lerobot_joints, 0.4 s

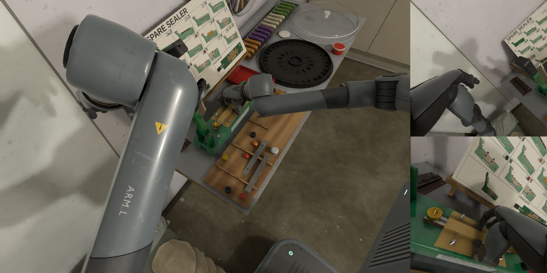R joints 29 45 -48 89 20 -55 60, 650 -237 913, 3 1 -100, 99 -12 3, 9, tips 17 28 107, 25 62 109, 6 45 64, -14 42 57. L joints 66 64 -35 118 65 -96 59, 583 167 1312, 0 0 -100, -100 0 0, 96, tips 17 13 122, 29 -106 123, 6 -107 125, -18 -107 121. Torso joints 782. Base. Camera 268 260 1660, 41 -37 -83, -74 -67 -7
{"right_j1.pos": 29.4, "right_j2.pos": 45.0, "right_j3.pos": -47.9, "right_j4.pos": 88.7, "right_j5.pos": 20.0, "right_j6.pos": -54.7, "right_j7.pos": 59.6, "right_grip.pos": 9, "right_thumb_x.pos": 16.9, "right_thumb_y.pos": 28.5, "right_thumb_z.pos": 107.3, "right_index_x.pos": 25.3, "right_index_y.pos": 62.2, "right_index_z.pos": 108.8, "right_middle_x.pos": 5.6, "right_middle_y.pos": 44.9, "right_middle_z.pos": 63.6, "right_ring_x.pos": -13.5, "right_ring_y.pos": 42.3, "right_ring_z.pos": 56.6, "left_j1.pos": 65.6, "left_j2.pos": 63.5, "left_j3.pos": -35.5, "left_j4.pos": 117.5, "left_j5.pos": 64.9, "left_j6.pos": -96.5, "left_j7.pos": 58.6, "left_grip.pos": 100, "left_thumb_x.pos": 16.9, "left_thumb_y.pos": 12.7, "left_thumb_z.pos": 122.0, "left_index_x.pos": 29.1, "left_index_y.pos": -106.0, "left_index_z.pos": 123.5, "left_middle_x.pos": 5.6, "left_middle_y.pos": -106.9, "left_middle_z.pos": 124.6, "left_ring_x.pos": -18.0, "left_ring_y.pos": -107.0, "left_ring_z.pos": 121.0, "t1.pos": 782.2, "forward.pos": 0.0, "left.pos": 0.0, "turn_left.pos": 0.0}

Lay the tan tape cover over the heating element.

{"right_j1.pos": 29.4, "right_j2.pos": 44.9, "right_j3.pos": -47.9, "right_j4.pos": 88.7, "right_j5.pos": 20.0, "right_j6.pos": -54.7, "right_j7.pos": 59.6, "right_grip.pos": 18, "right_thumb_x.pos": 16.7, "right_thumb_y.pos": 21.3, "right_thumb_z.pos": 108.4, "right_index_x.pos": 26.5, "right_index_y.pos": 70.8, "right_index_z.pos": 109.0, "right_middle_x.pos": 5.6, "right_middle_y.pos": 44.9, "right_middle_z.pos": 65.6, "right_ring_x.pos": -13.5, "right_ring_y.pos": 41.3, "right_ring_z.pos": 58.6, "left_j1.pos": 65.6, "left_j2.pos": 63.5, "left_j3.pos": -35.5, "left_j4.pos": 117.5, "left_j5.pos": 64.9, "left_j6.pos": -96.5, "left_j7.pos": 58.6, "left_grip.pos": 100, "left_thumb_x.pos": 16.9, "left_thumb_y.pos": 12.7, "left_thumb_z.pos": 122.0, "left_index_x.pos": 29.1, "left_index_y.pos": -106.0, "left_index_z.pos": 123.5, "left_middle_x.pos": 5.6, "left_middle_y.pos": -106.9, "left_middle_z.pos": 124.6, "left_ring_x.pos": -18.0, "left_ring_y.pos": -107.0, "left_ring_z.pos": 121.0, "t1.pos": 782.2, "forward.pos": 0.0, "left.pos": -0.1, "turn_left.pos": 0.0}
